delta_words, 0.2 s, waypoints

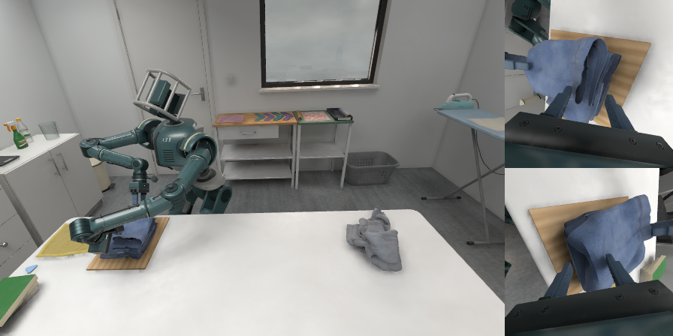R -569 702 973, 0 82 -57, -2 -57 -82, 62. L -569 699 742, 1 82 58, -1 58 -82, 62. Base. Camera 803, -2 46 89, 100 4 0

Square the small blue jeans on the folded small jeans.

R up 15 away 5 tipaway 0 L up 15 near 4 tipaway 0 B500500500
